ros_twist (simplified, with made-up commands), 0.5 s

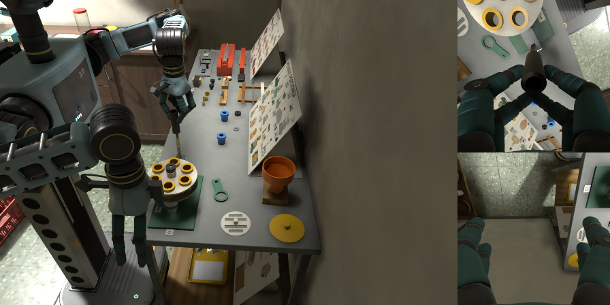R 404 -401 1147, 0 0 -100, 0 100 0, 112, tips 19 -66 131, 19 66 131, -19 66 131, -19 -66 131. L 391 28 1122, 0 0 -100, -87 50 0, 17, tips 19 16 131, 19 -17 131, -19 -7 128, -19 6 128. Base. Camera 588 -749 1631, -5 77 -64, 100 6 0

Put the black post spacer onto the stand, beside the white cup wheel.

right_twist: {linear: {x: 0.000, y: 0.000, z: 0.000}, angular: {x: 0.00, y: 0.00, z: 0.00}}
right_gripper: {position: 0.112}
right_thumb: {thumb_x: 0.000, thumb_y: 0.000, thumb_z: 0.000}
right_index: {index_x: 0.000, index_y: 0.000, index_z: 0.000}
right_middle: {middle_x: 0.000, middle_y: 0.000, middle_z: 0.000}
right_ring: {ring_x: 0.000, ring_y: 0.000, ring_z: 0.000}
left_twist: {linear: {x: 0.000, y: 0.001, z: -0.024}, angular: {x: 0.01, y: -0.01, z: 0.00}}
left_gripper: {position: 0.002}
left_thumb: {thumb_x: 0.000, thumb_y: 0.000, thumb_z: 0.000}
left_index: {index_x: 0.000, index_y: 0.000, index_z: 0.000}
left_middle: {middle_x: 0.000, middle_y: 0.000, middle_z: 0.000}
left_ring: {ring_x: 0.000, ring_y: 0.000, ring_z: 0.000}
cmd_vel: {linear: {x: 0.000, y: 0.000}, angular: {z: 0.000}}
